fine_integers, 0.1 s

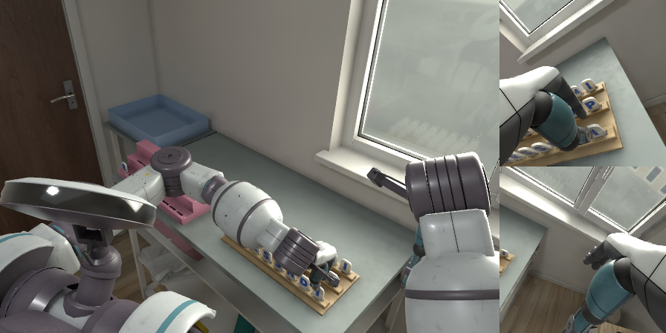R 379 -580 1247, 1 0 -100, 87 -50 1, 119, tips 21 -14 152, 30 130 154, 6 130 155. L 557 -363 913, 10 -1 -100, -98 16 -10, 7, tips 21 -39 153, 23 -78 155, 9 -54 93. Camera -183 -473 1738, 77 34 -53, 41 -91 1
37898,-57957,124750,27148,15716,106,11900,2135,-1361,15190,2992,12961,15360,578,13027,15451,55666,-36290,91291,-19926,23413,-1139,715,2130,-3854,15311,2331,-7827,15489,864,-5392,9299

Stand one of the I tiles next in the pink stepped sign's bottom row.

37942,-57932,124746,27151,15714,104,11900,2124,-1353,15192,2996,12954,15362,572,13023,15453,55867,-36212,89155,-19998,23489,-1026,368,2130,-4204,15311,2381,-7477,15489,861,-5404,9230
